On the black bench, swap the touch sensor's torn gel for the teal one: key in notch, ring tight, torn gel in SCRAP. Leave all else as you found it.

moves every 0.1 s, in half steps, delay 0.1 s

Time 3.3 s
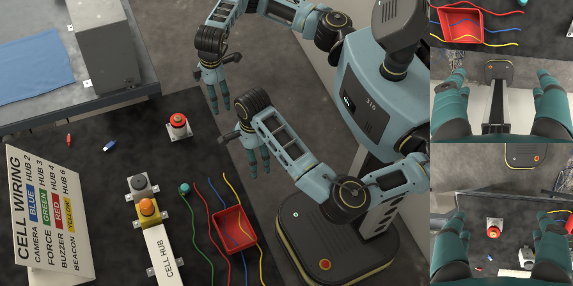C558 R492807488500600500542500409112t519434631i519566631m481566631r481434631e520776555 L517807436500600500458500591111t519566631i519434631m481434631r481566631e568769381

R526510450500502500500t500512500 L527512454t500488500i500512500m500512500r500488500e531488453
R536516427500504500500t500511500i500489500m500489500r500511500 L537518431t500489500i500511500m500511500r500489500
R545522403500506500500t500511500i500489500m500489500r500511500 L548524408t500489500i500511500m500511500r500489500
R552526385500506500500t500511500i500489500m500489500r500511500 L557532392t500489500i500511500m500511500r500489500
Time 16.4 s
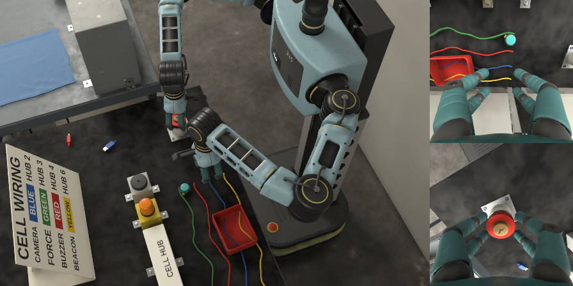C558 R465836483500600500492500400044t518470631i519530631m481530631r481469631e469768559 L489822431500600500466500594040t519528631i519472631m481472631r481528631e550777387

R500500502500578500500
R500500502500612500500e503486495
R501500504500634500500
R503500504500646500500
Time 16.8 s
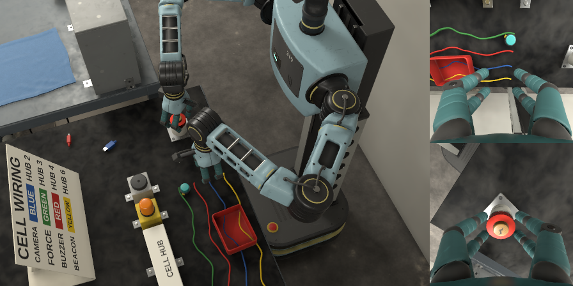C558 R465836483500600500447500415044t518470631i519530631m481530631r481470631e469767559 L489822431500600500466500594040t519528631i519472631m481472631r481528631e550777387

R502498502500650500500
R502500502500650500500
R500500502500650500500e505482493
R502500502500650500500
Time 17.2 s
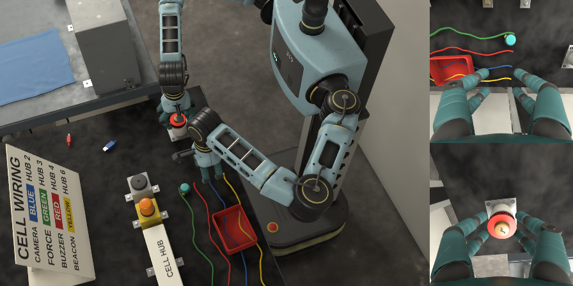C558 R465836483500600500401500487044t518470631i519530631m481530631r481470631e469765558 L489822431500600500466500594040t519528631i519472631m481472631r481528631e550777387

R500498502500650500500
R503498504500650500500
R501498504500650502500
R502500502500648502500e507480492
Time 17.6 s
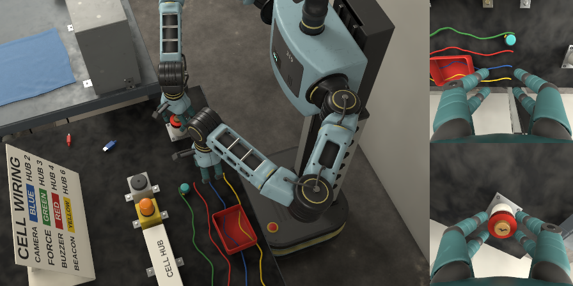C558 R465836483501600500428500569044t518470631i519530631m481530631r481470631e470762557 L489822431500600500466500594040t519528631i519472631m481472631r481528631e550777387

R502500502500648500500
R502500502500650500500
R502500502500650500500e508478490
R500498502500650500500
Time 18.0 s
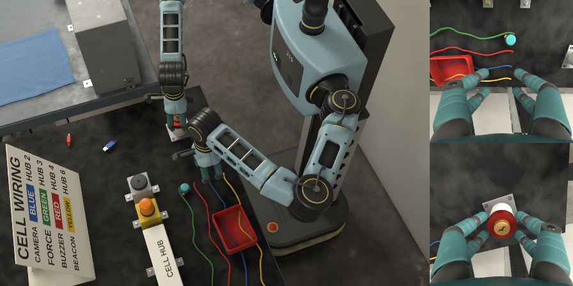C558 R465836483500600500508500600044t518470631i519530631m481530631r481470631e471759556 L489822431500600500466500594040t519528631i519472631m481472631r481528631e550777387

R500500502500650500500
R500498502500650500500
R502500502500650500500e513472485
R502500502500650500500
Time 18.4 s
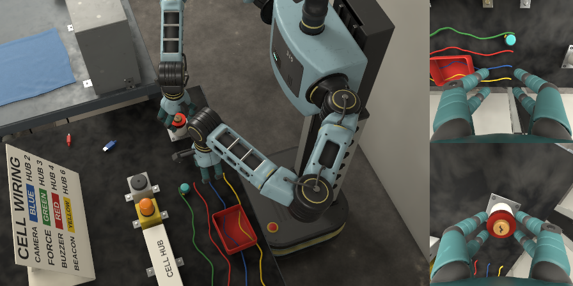C558 R465836483500600500582500557044t518470631i519530631m481530631r481470631e473755555 L489822431500600500466500594040t519528631i519472631m481472631r481528631e550777387

R502498502500650500500
R503498504500650500500
R500498502500650500500
R501500504500650500500e522470477
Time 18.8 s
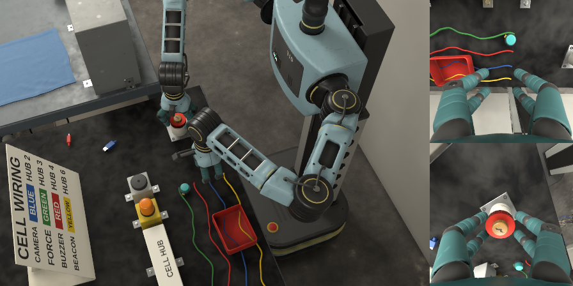C558 R465837483500600500596500471044t518470631i519530631m481530631r481470631e475749552 L489822431500600500466500594040t519528631i519472631m481472631r481528631e550777387

R500500502500648500500
R502500502500648500500
R502498502500644498500
R503500504500632498500e537462462
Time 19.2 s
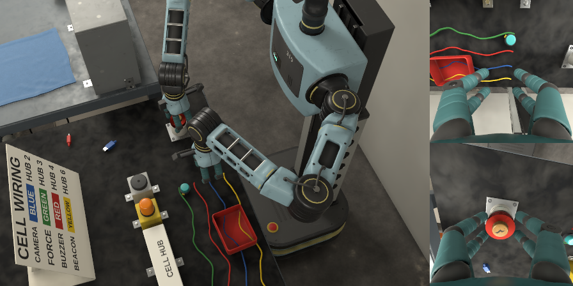C558 R465837483500600500539500408044t518470631i519530631m481530631r481470631e479744549 L489822431500600500466500594040t519528631i519472631m481472631r481528631e550777387

R501500504500608500500e559450441
R500498502500568500500e555458448
hold
hold
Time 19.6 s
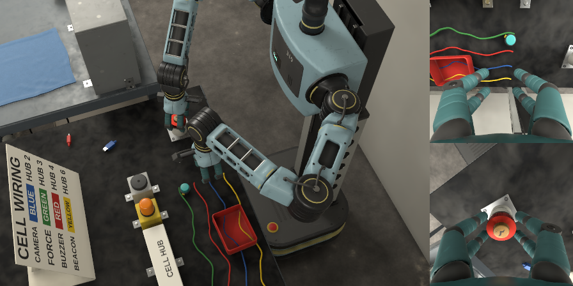C558 R465837483500600500481500402044t518470631i519530631m481530631r481470631e488736541 L489822431500600500466500594040t519528631i519472631m481472631r481528631e550777387

hold
R499500504
hold
hold
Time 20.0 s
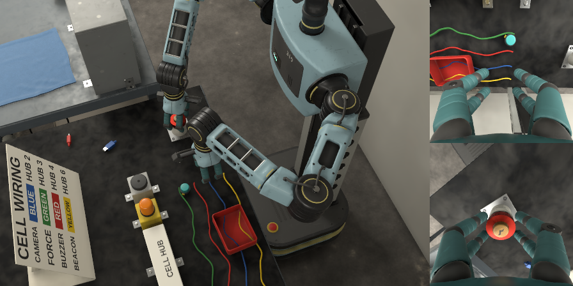C558 R465837483501600500480500402044t518470631i519530631m481530631r481470631e489735540 L488822431500600500466500594040t519528631i519472631m481472631r481528631e550777387

hold
R503502504
R501502504
hold
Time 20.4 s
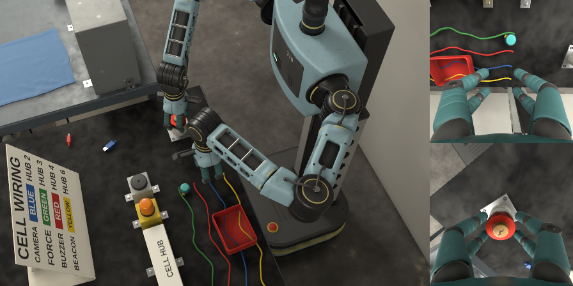C558 R465837483501600500480500402044t518470631i519530631m481530631r481470631e489735540 L489822431500600500466500594040t519528631i519472631m481472631r481528631e550777387

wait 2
Rt500505500i500495500m500496500r500505500
hold
Rt500505500i500495500m500495500
Rt500504500i500495500m500496500r500505500
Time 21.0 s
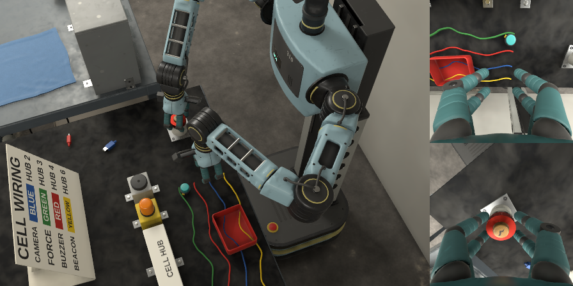C558 R465837483501600500480500402038t518474631i519527631m481528631r481472631e489735540 L489822431500600500466500594040t519528631i519472631m481472631r481528631e550777387

Ri500496500m500496500r500499500
Rt500506498i500491497m500493498r500508498
Rt500514495i500479493m500480494r500521493
Rt500517493i500475490m500476491r500526490
R502498502500490502500t500512496i500483494m500483495r500519494
R502498502500460502500t500510497i500485495m500485495r500518495
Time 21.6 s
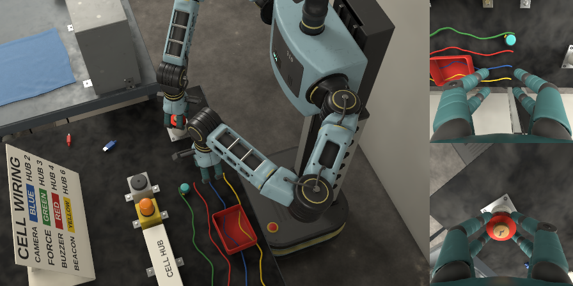C558 R465837483501600500480500402027t519478630i519522631m481523630r481476630e489736540 L489822431500600500466500594040t519528631i519472631m481472631r481528631e550777387

R502498502500422500500r500517495
R502498502500388500500i500484494m500484495r500518494
R502498502500366498500t500511496i500482493m500482494r500520493e450542543
R502498502500354500500t500513496i500480493m500480493r500522492e440560553
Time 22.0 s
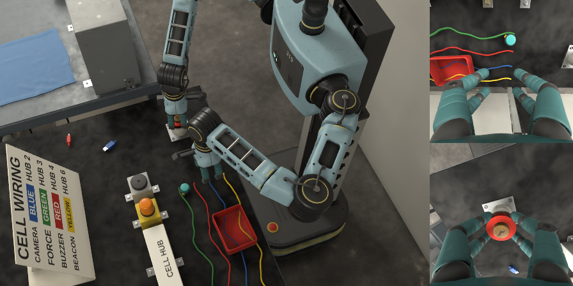C558 R465837483500600500517500401027t519478630i519522631m481523630r481475631e486737542 L488822431500600500466500594040t519528631i519472631m481472631r481528631e550777387

R502496502500350500500r500523492
R502496502498350500500
R502496500500350500500t499512496i500481493m500481493r500522492
R502496500500350500500m500482494r500521493
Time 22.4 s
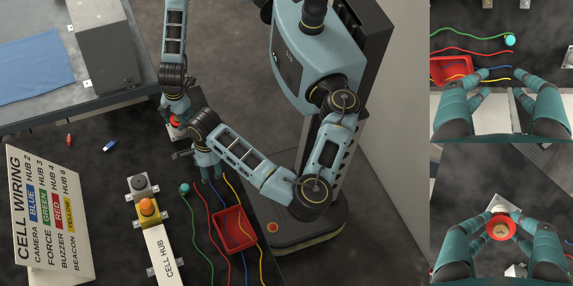C558 R465837484500600500586500449027t519479630i519522631m481522630r481476631e478746550 L488822431500600500466500594040t519528631i519472631m481472631r481528631e550777387

R502496500500350500500i500482494
R504496499498350500500t499511497m500483494r500520493
R504496499498352500500
R504496499500350500500e488526509
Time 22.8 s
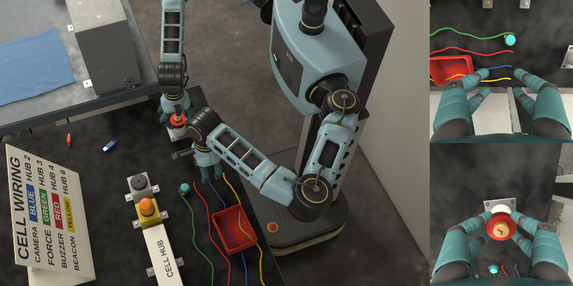C558 R465837484500600500594500535027t519479630i519522631m481523630r481476631e474752554 L488822431500600500466500594040t519528631i519472631m481472631r481528631e550777387

R504496499500350500500i501483494
R506496499500350500500m501484495r501519494
R506496501498350500500
R506496501498350500500t499510497i501484494m501484495r501518494e492522510
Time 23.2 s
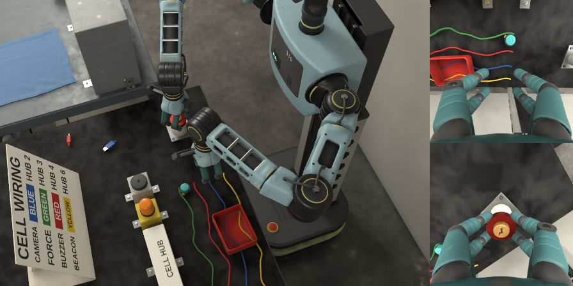C558 R464837484500600500532499595027t519479630i519522631m481523630r481476631e472756555 L488822431500600500466500594040t519528631i519472631m481472631r481528631e550777387

R506496501498350500500i501484495m501484495
R506496501500350500500t499509497i501485495m501485495r501517495
R506496501500350500500i501484495m501485495r501517495
R506496501500350500500i501484495m501484495r501517495e495518503
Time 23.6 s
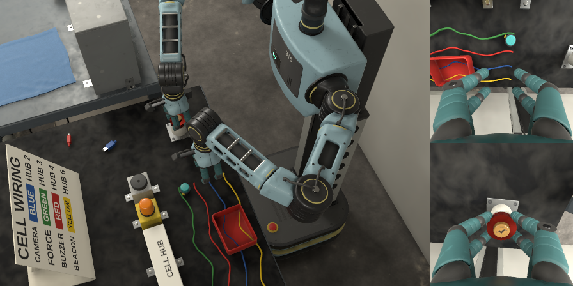C558 R464837483500600500446500584028t519479630i519522631m481523631r481476631e470760557 L488822431500600500466500594040t519528631i519472631m481472631r481528631e550777387

R505496503500350500500
R505496503500350500500
R505496503500350500500
R505496503500350498500e496514503
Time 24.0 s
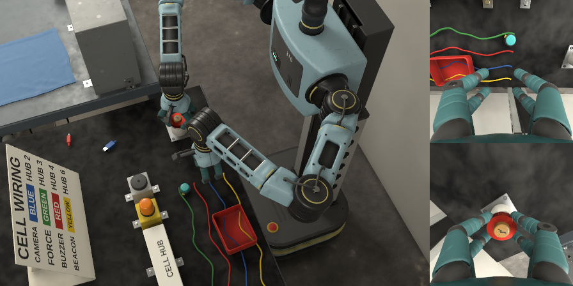C558 R465837483500600500401500512028t519479630i519522631m481523631r481476631e470763558 L488822431500600500466500594040t519528631i519472631m481472631r481528631e550777387

R503496504500350498500
R503494504500350500500
R502494502500354500500
R502496502500368500500
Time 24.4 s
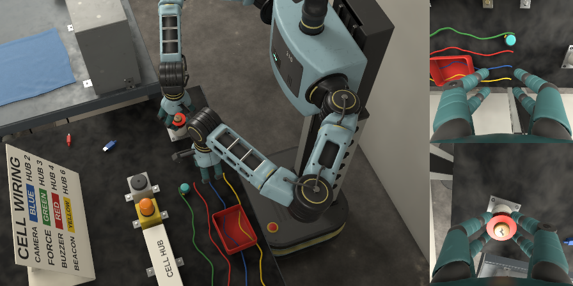C558 R465837483500600500429500430028t519479630i519522631m481524631r481476631e469766559 L488822431500600500466500594040t519528631i519472631m481472631r481528631e550777387

R502496502500392500500
R502496502500432500500
hold
hold
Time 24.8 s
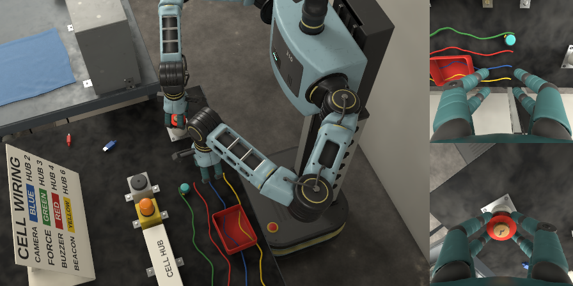C558 R465837483500600500488500401028t519478630i519522631m481523631r481476631e468768559 L488822431500600500466500594040t519528631i519472631m481472631r481528631e550777387

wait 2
Rt500506499i501490497m501489497r501511497
Rt500501499i500498499m500497499r500503499
Rt500499500i500502500m500502500r500498500
Rt500497500i500504500m500504500r500497500
Rt500495500i500506500m500506500r500495500
